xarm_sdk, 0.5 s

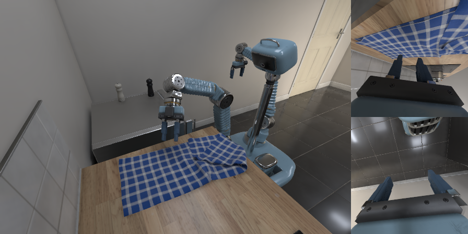R 425 -202 931, 0 0 -100, 0 100 0, 94. L -132 645 997, -59 37 -72, -57 -82 5, 38. Camera -575 806 1405, 77 -33 -55, -41 -91 -4
right.set_servo_cartesian([424.6, -201.9, 930.9, -180.0, -0.1, 179.9])
right.set_gripper_position(850)
left.set_servo_cartesian([-131.6, 644.8, 997.1, 175.8, 43.9, -37.9])
left.set_gripper_position(341)

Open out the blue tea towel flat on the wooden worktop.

right.set_servo_cartesian([424.5, -202.0, 930.9, -180.0, -0.1, 179.9])
left.set_servo_cartesian([-161.4, 560.9, 978.6, 179.7, 39.2, -15.6])
